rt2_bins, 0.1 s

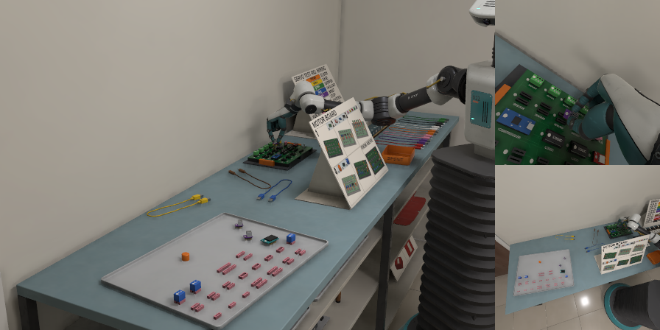R 471 -663 76, 3 -2 -100, 58 -81 3, 2, tips 16 34 124, 16 57 125, 7 45 63, -10 43 56, -22 42 51. Base. Camera 1507 1365 722, -39 -87 -31, -91 41 0

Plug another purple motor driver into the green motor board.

0 128 128 128 128 128 128 255 128 128 128 128 128 128 128 128 128 128 128 128 128 128 128 128 128 128
